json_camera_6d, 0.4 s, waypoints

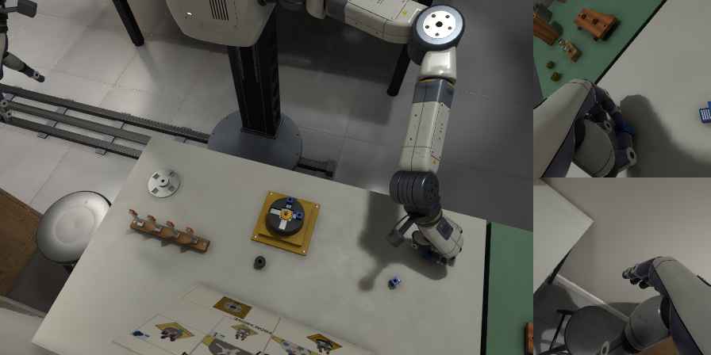R -527 -174 759, 7 48 87, -32 84 -44, 96, tips 15 -12 123, 21 106 124, 4 106 125, -13 107 122, -28 104 102. L 376 179 817, 7 49 87, -80 -50 34, 3, tips 18 -33 106, 19 -57 108, 7 -44 71, -9 -40 63, -21 -40 57. Camera 834, -7 -48 -87
{"right": {"position": [-0.527, -0.174, 0.759], "rotation": [0.944, 0.252, -0.211, -0.322, 0.838, -0.439], "gripper": 0.096, "thumb": [0.015, -0.012, 0.123], "index": [0.021, 0.106, 0.124], "middle": [0.004, 0.106, 0.125], "ring": [-0.013, 0.107, 0.122], "little": [-0.028, 0.104, 0.102]}, "left": {"position": [0.376, 0.179, 0.817], "rotation": [-0.596, 0.720, -0.356, -0.801, -0.496, 0.336], "gripper": 0.003, "thumb": [0.018, -0.033, 0.106], "index": [0.019, -0.057, 0.108], "middle": [0.007, -0.044, 0.071], "ring": [-0.009, -0.040, 0.063], "little": [-0.021, -0.040, 0.057]}}

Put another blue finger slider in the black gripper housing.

{"right": {"position": [-0.526, -0.173, 0.759], "rotation": [0.944, 0.252, -0.212, -0.322, 0.838, -0.440], "gripper": 0.096, "thumb": [0.015, -0.012, 0.123], "index": [0.021, 0.106, 0.124], "middle": [0.004, 0.106, 0.125], "ring": [-0.013, 0.107, 0.122], "little": [-0.028, 0.104, 0.102]}, "left": {"position": [0.375, 0.173, 0.807], "rotation": [-0.589, 0.724, -0.359, -0.806, -0.490, 0.333], "gripper": 0.001, "thumb": [0.018, -0.038, 0.103], "index": [0.019, -0.050, 0.104], "middle": [0.007, -0.044, 0.067], "ring": [-0.009, -0.040, 0.060], "little": [-0.020, -0.040, 0.055]}}
